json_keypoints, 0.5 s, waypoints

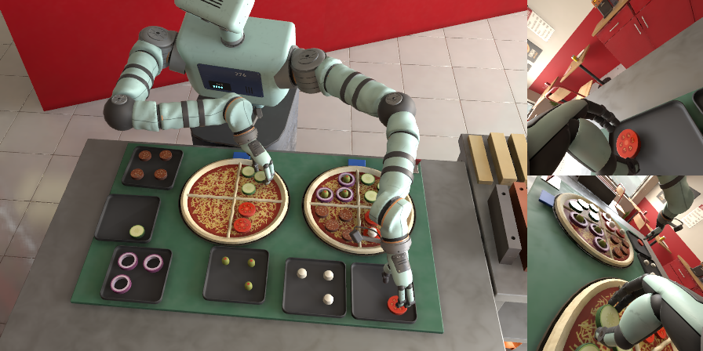R 392 153 49, 0 -1 -100, 62 79 0, 32, tips 13 16 104, 18 61 105, 3 62 106. L 682 529 66, 0 -1 -100, -82 -58 1, 51, tips 13 -8 104, 18 -71 105, 3 -71 105. Base. Camera 1321 387 1140, -64 -16 -75, -23 97 -1
{"right": {"points": [391.6, 153.7, 169.3, 375.8, 132.2, 49.4, 408.1, 173.4, 49.2], "thumb": [12.7, 16.2, 104.4], "index": [18.0, 60.7, 104.9], "middle": [3.2, 61.7, 105.5]}, "left": {"points": [682.6, 530.7, 186.0, 653.0, 508.9, 66.3, 711.1, 549.9, 65.6], "thumb": [12.6, -7.6, 104.1], "index": [18.0, -71.2, 105.1], "middle": [3.5, -71.4, 104.8]}, "base": [0.0, 0.0, 0.000]}

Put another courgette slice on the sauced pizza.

{"right": {"points": [388.4, 158.4, 155.3, 376.9, 143.0, 35.3, 400.4, 173.3, 35.3], "thumb": [12.7, 19.9, 104.2], "index": [17.8, 59.1, 105.4], "middle": [3.5, 59.9, 104.9]}, "left": {"points": [692.1, 546.4, 176.0, 664.3, 524.3, 55.9, 720.5, 568.2, 56.0], "thumb": [12.8, -7.4, 104.1], "index": [18.0, -70.5, 105.1], "middle": [3.5, -70.8, 104.9]}, "base": [0.0, 0.1, 0.000]}
